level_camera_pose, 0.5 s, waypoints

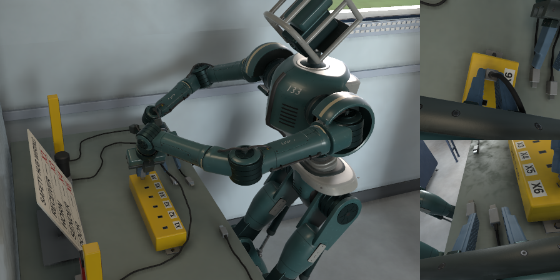R -82 908 1364, 40 49 -77, -88 -1 -47, 38. L -169 871 1273, -16 88 45, 93 -1 36, 17. Base. Camera 1775, 3 50 86, 100 -5 0
R479727591540549423412499453038 L458718568484588545593499536017 B500500500

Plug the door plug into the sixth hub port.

L458721568484588545593499536000
